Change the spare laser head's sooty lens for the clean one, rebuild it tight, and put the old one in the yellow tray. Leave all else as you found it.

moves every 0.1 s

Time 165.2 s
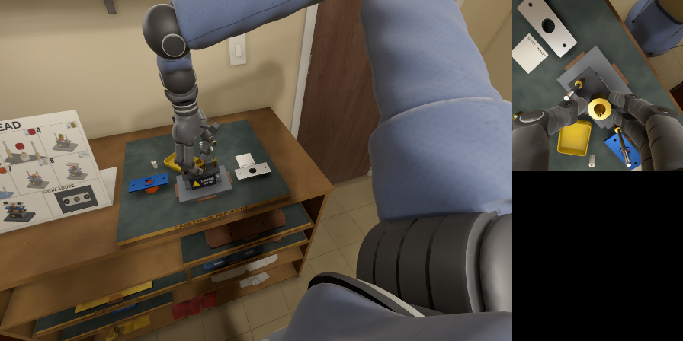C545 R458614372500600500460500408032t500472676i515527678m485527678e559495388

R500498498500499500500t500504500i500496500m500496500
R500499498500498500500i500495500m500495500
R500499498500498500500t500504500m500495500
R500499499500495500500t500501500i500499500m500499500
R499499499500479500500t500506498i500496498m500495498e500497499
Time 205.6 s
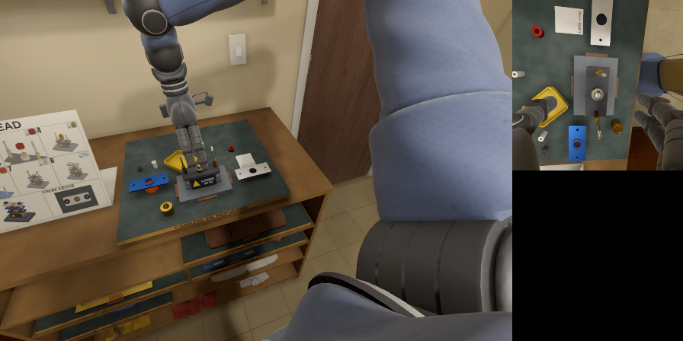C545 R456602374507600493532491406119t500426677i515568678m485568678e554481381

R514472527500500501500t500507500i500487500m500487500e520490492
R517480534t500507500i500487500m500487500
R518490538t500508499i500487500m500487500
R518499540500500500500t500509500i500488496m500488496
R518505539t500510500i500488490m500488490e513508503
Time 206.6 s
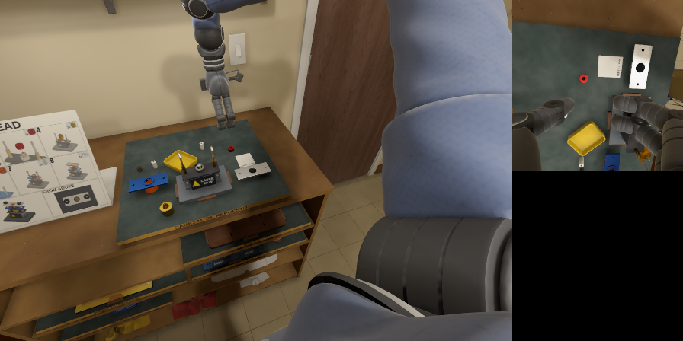C545 R474606411504600491532490406051t500455673i515529660m485529660e569487383

R508539516t500513486i500497500m500496500
R505540511501500501500t500511491m500498500e500523511
R503541506t500508496e502531513
R502538502t500506499i500499500e504536514
R501533500t500494503i500498499m500498499
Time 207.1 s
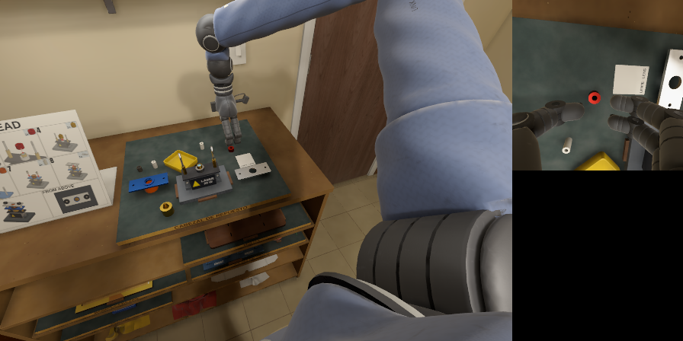C545 R477628417504600491532491406032t500471658i515526660m485526660e569502389

R500520499t500502500i500499500m500500499
R499507498m500501500
Ri500501500m500501500
R500498498
hold
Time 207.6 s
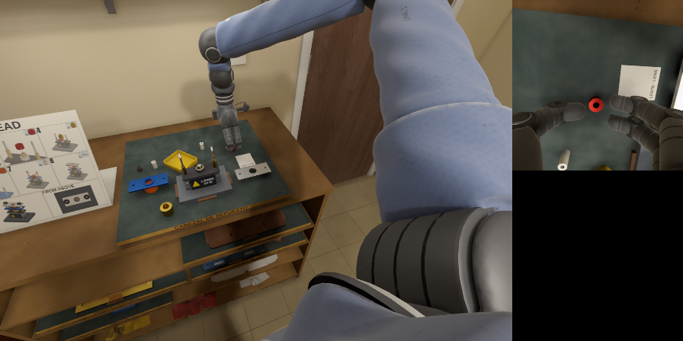C545 R477634417504600492532491406031t500472659i515525660m485526660e569506390

R500500499
R499501499
R499504498
R499508498
R500509498
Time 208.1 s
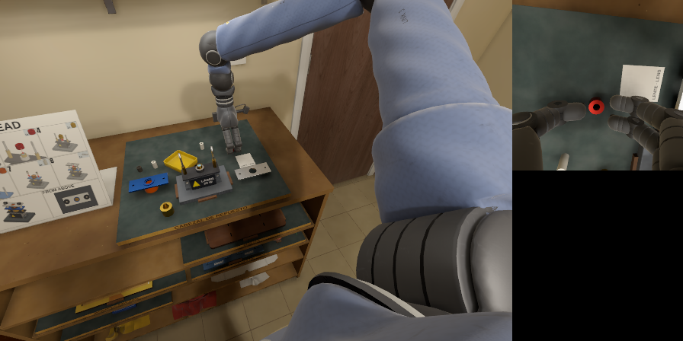C545 R477637417504600492532491406031t500473659i515526660m485526660e568507391

R500506499
R500503499
hold
hold
hold
R499499499t500504500i500495500m500496500
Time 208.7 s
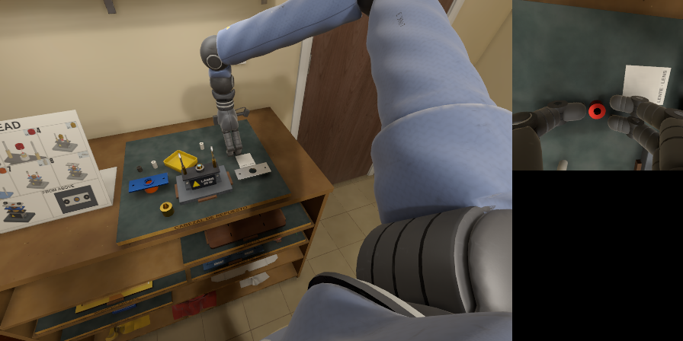C545 R477639417504600492532491406030t500473659i515526660m485526660e568508392

hold
Rt500504500i500495500m500496500
Rt500503500i500495500m500496500
Rt500503500i500495500m500496500
Rt500503500i500495500m500496500
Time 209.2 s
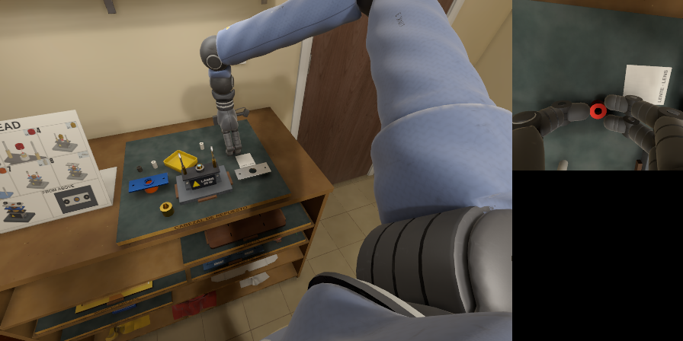C545 R477639417504600492532491406019t500478659i515519660m485520660e568509392

Rt500504500i500495500m500496500
Rt500504500i500495500m500496501
Rt500499500i500500501m500496501
Ri500500499m500495500
Rt500502499i500498499m500499499
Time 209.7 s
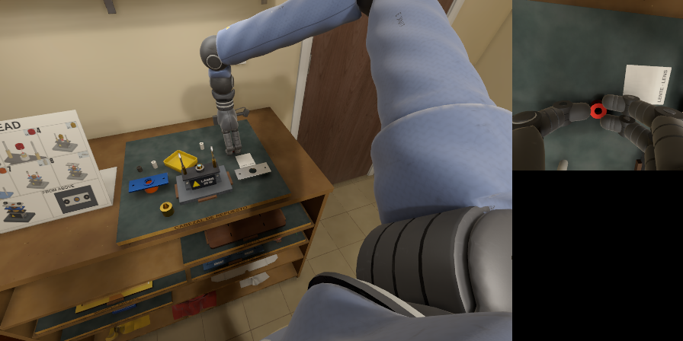C545 R477639417504600492532491406013t500479659i515515660m485514661e568509392

Rt500505498i500497499
Rt500504498
Ri500497499m500499499
R500492498t500503499
R500481498i500496498
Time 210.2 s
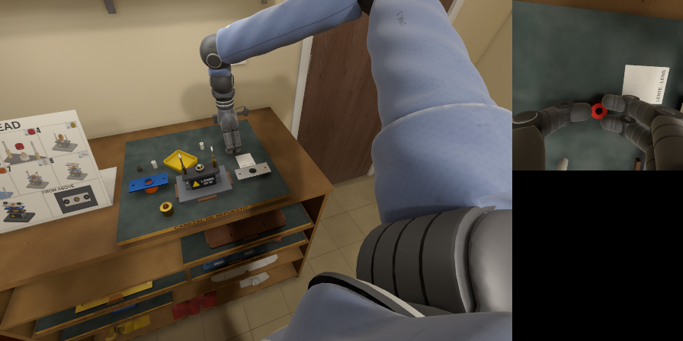C545 R477637417504600492532491406012t500481658i515515661m485515660e568508391

R499469496
R496459490m500498499e503481493
R493455482e501479492
R490456475e499479492
R487459469t500504498i500495497m500497498e497480492
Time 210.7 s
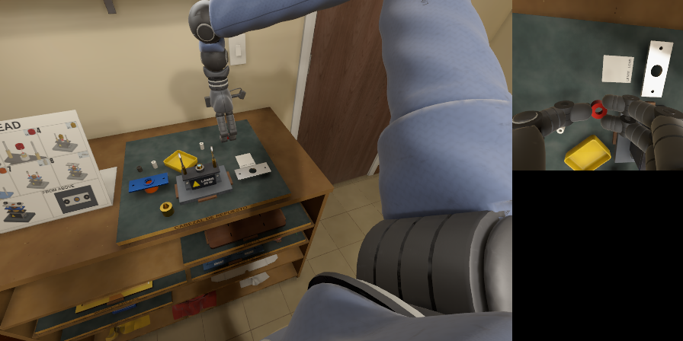C545 R474616409503600493532492406012t500481659i515515661m485515660e570498387

R485462465e495482493
R484467462e494484494
R483470459e492485494
R482476457e489487495
R480480454e487489497
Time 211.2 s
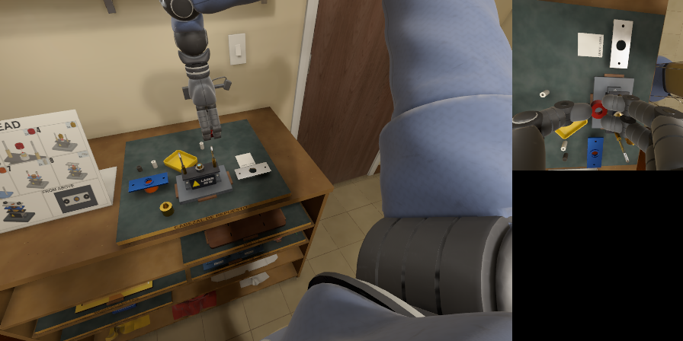C545 R464600388503600493532492406012t500481659i515515660m485515660e567487383

R481493454e484496501
R482509457e483504505
R486522467e484512508
R492529481e488516509
R497527492
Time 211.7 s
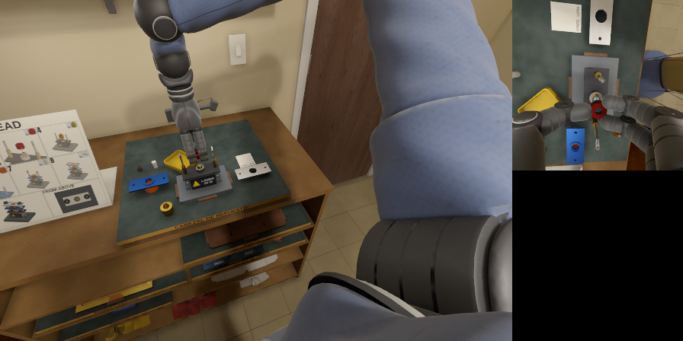C545 R458607372504600493532492406012t500481659i515515660m485515660e558488385

R499519497
R500509498
R500504498
R500502499
R499501499
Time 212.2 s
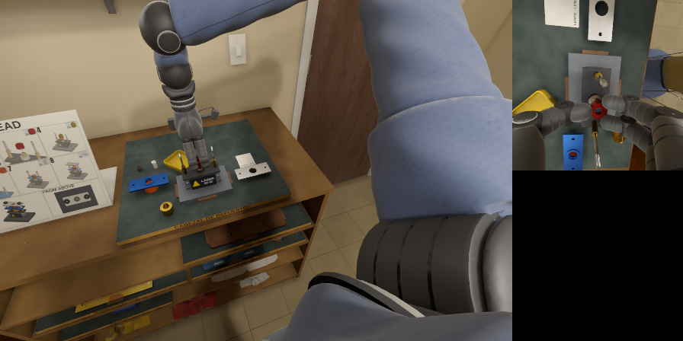C545 R457614372503600492532491406012t500481659i515515660m485515660e556492387

R499500499
hold
hold
R500499498
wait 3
R499499500500500498500
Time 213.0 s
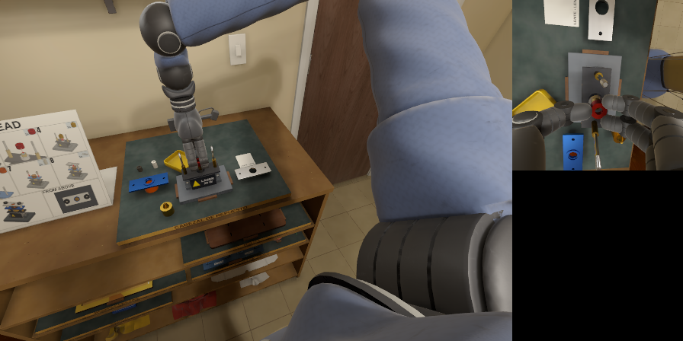C545 R457614372504600492532491406012t500481659i515515660m485515660e556493387

R499500500500500496500
R499502499
R500504498500498499500
R500503498500487500500
R500502498500479500500e490495498
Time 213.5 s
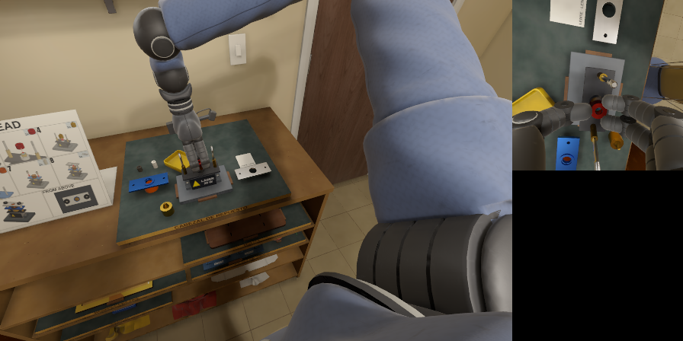C545 R457616372508599492543490410012t500481659i515515660m485515660e552492387

R499500499500495499500
R499499499500518500500t500503499i500494496m500498499
R501500499500530500500
R502500499500528500500e513511504
R500500499500506500500
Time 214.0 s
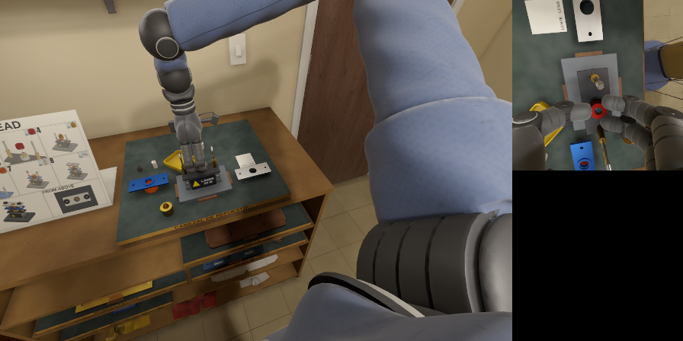C545 R457617372505599490514489402012t500481659i515515660m485515660e554494388

R498500498500483500500
R498499498501483500500
hold
R501499499500499500500
R501499499
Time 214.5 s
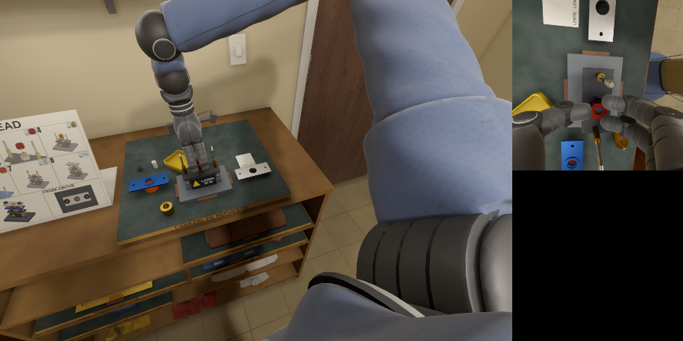C545 R457617372507599491532489406012t500481659i515515660m485515660e552493388

hold
hold
R499501498501500501500
R500504498501500502500
hold
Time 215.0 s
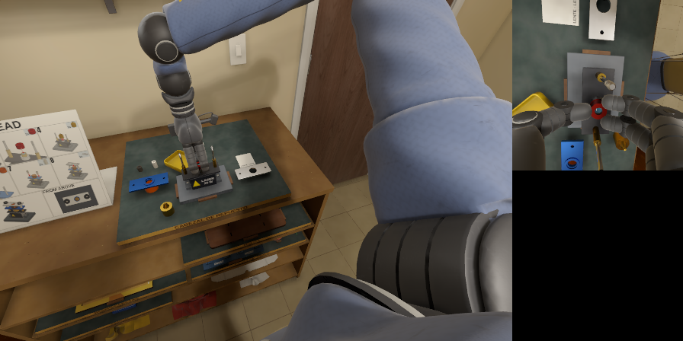C545 R457618372506599492532490406012t500481659i515515660m485515660e553494388

hold
hold
Rt500503499i500496498m500499500
Rt500501500i500498499
R500499499t500499500i500501500m500501500
R500497499t500497500i500502500m500502500
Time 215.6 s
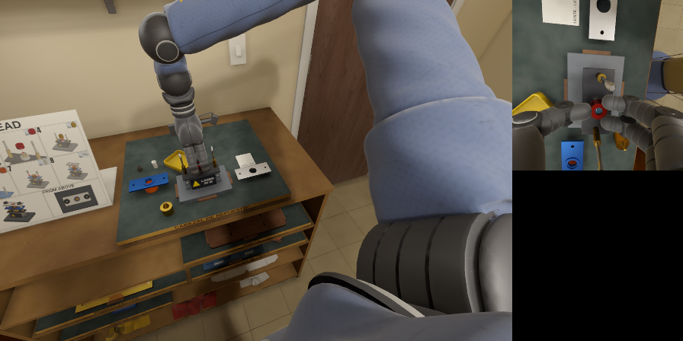C545 R457618372505600492532491406012t500480659i515515660m485515660e554494388

R500488498t500496500i500504500m500504500
R499476497t500495500i500505500m500505500e505487494
R497462494t500489501i500513500m500513500e505479490
R493455489501500500500i500512500e502478489
R483462477501500501500t500494500e491481491
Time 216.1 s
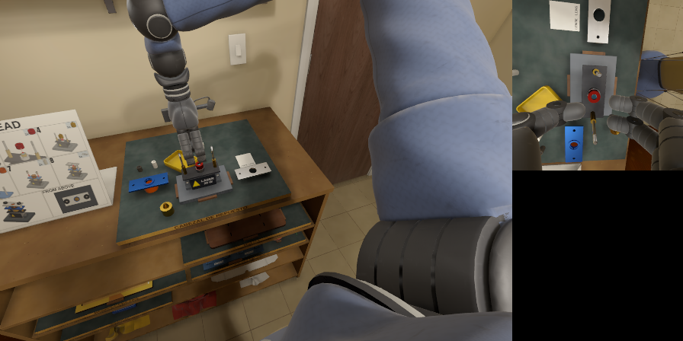C545 R456604370505600493532491406035t500469660i515527660m485527660e555486384

R473475466501500501500e478484493
R468496461501500501500t500500499e467495498
R467515460501500501500m500501500e461506503
R471530463501500501500e461515507
R476539468501500502500e463521509
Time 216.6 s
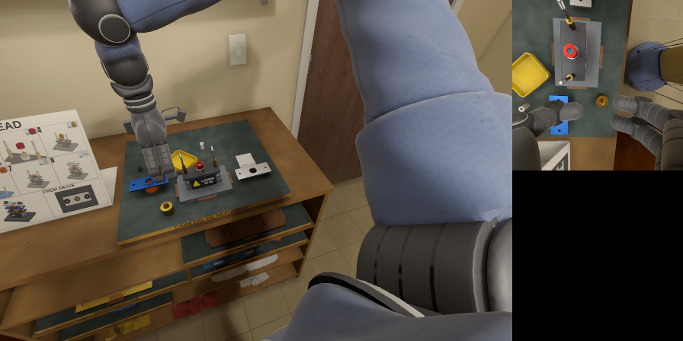C545 R440605351503600495532495405040t500468658i515530660m485530660e537484383

R483544477e470526511
R489545484500500502500e477529511
R495537492e487526510
R499525496
R500511499
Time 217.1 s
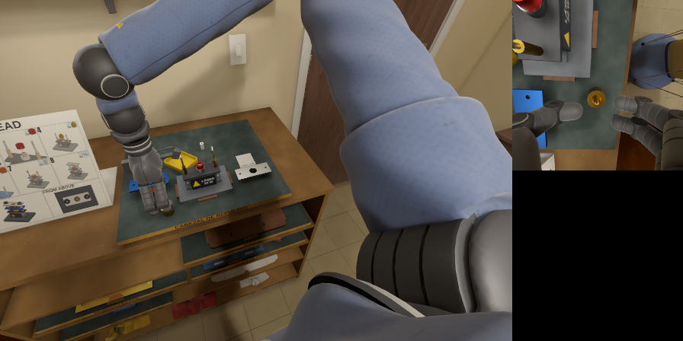C545 R435625344502600496532496405040t500468658i515530660m485530660e524495387

R500503499
hold
hold
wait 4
R500502499
R500506500
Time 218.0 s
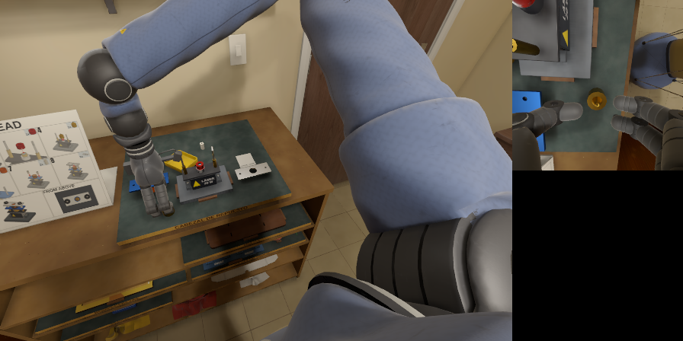C545 R435627345501600496532496405040t500468658i515530660m485530660e524497388

R500517500
R499526499
R499523498
R500514498e496509502
R501506498
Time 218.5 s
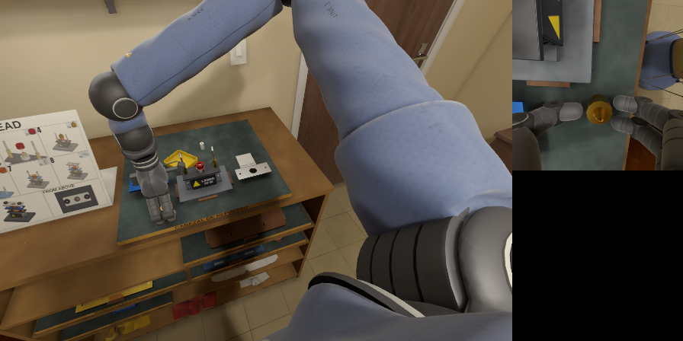C545 R435637345501600496532495405040t500468658i515530660m485530660e521503389

hold
hold
hold
Rt500505500i500496500m500496500
Ri500495500m500495500
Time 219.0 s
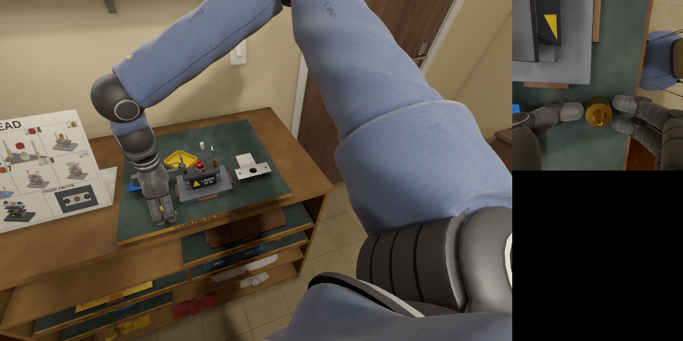C545 R435638345501600496532496405036t500470658i515529660m485529660e521503390

Rt500505500
Rt500503500i500495500m500495500
Rt500499500i500495500m500495500
Rt500497500i500495500m500495500
Ri500495500m500501500
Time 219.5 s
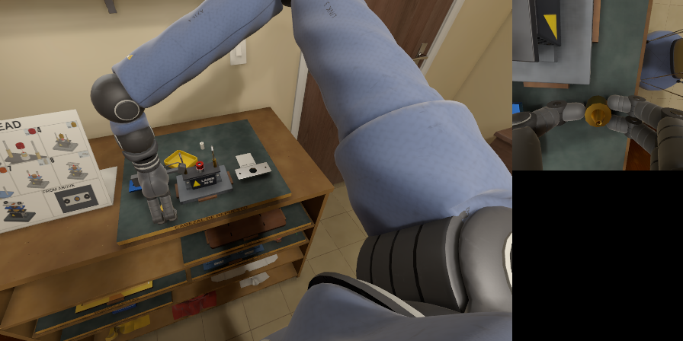C545 R435638345501600496532496405029t500471659i515522660m485523660e521503390

Ri500495500
Rt500503500i500499500m500499500
Rt500506498i500498498m500495498
R499498499
R500493499i500497498m500496499
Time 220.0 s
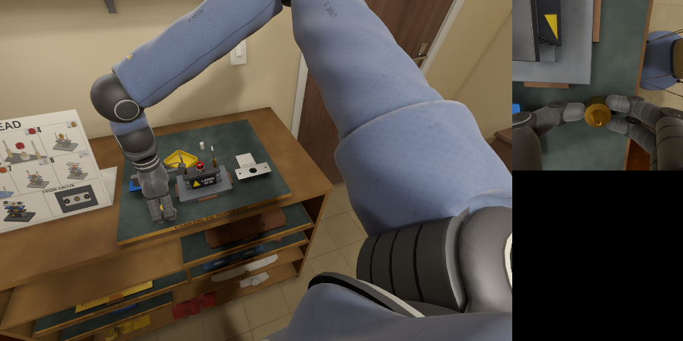C545 R435637345501600496532496405026t500473658i515521660m485522660e521503390

R500485499t500506498i500495498m500495499
R501473499
R502461500t500507498i500494498m500494498
R504451504t500507497e521471491
R508447509t500508497i500493497m500493497e526468489
